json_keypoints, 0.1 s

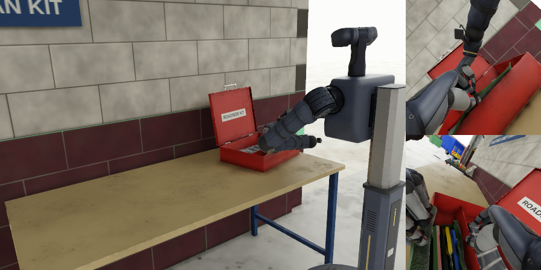R 617 -37 134, 1 37 -93, 29 89 35, 12, tips 15 28 124, 15 66 125, 7 43 74, -10 40 66, -21 39 60. L 512 -69 127, 71 -2 -70, -69 19 -70, 0, tips 17 -37 126, 17 -51 126, 6 -45 62, -10 -43 56, -22 -42 51. Base. Camera -775 1375 697, 80 -54 -25, -56 -82 -4
{"right": {"points": [615.7, -80.7, 246.0, 612.1, -50.8, 128.7, 621.3, -22.5, 140.0], "thumb": [14.7, 27.7, 124.1], "index": [15.4, 65.9, 125.1], "middle": [6.6, 43.2, 73.9], "ring": [-9.7, 40.5, 65.7], "little": [-21.2, 39.4, 59.6]}, "left": {"points": [427.0, -66.7, 211.9, 505.3, -67.5, 120.4, 519.1, -71.2, 134.4], "thumb": [16.9, -37.2, 125.6], "index": [16.6, -51.3, 125.6], "middle": [6.5, -45.3, 62.5], "ring": [-9.9, -42.7, 56.0], "little": [-22.0, -41.7, 50.9]}, "base": [0.0, 0.0, 0.000]}

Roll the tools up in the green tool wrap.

{"right": {"points": [611.6, -101.3, 229.2, 616.2, -67.7, 113.0, 628.4, -41.2, 125.5], "index": [15.0, 66.8, 125.1], "middle": [6.5, 43.3, 73.4], "ring": [-9.8, 40.5, 65.8], "little": [-21.0, 39.4, 59.7]}, "left": {"points": [428.2, -54.3, 211.8, 504.7, -66.4, 119.7, 518.4, -70.9, 133.8], "thumb": [17.0, -60.8, 115.9], "index": [21.1, -29.0, 115.5], "middle": [6.5, -45.0, 63.1], "ring": [-10.0, -42.6, 56.2], "little": [-21.6, -41.7, 50.9]}}
